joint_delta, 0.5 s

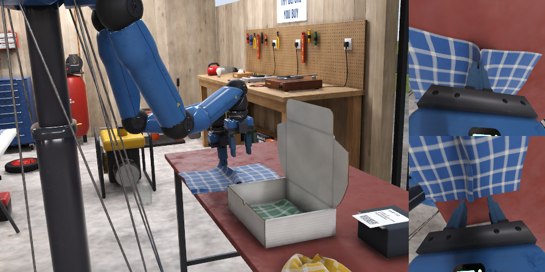R joints -36 23 84 -2 -105 126, 488 76 126, 5 0 -100, 100 0 5, 47. L joints 5 4 96 0 -94 -96, 478 252 42, 9 1 -100, 100 -1 9, 2. Torso joints 725. Base. Camera -20 -1316 527, 25 94 -22, 96 -27 -5

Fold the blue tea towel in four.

R496490427507569529504 L500500501500500500498 B500500500
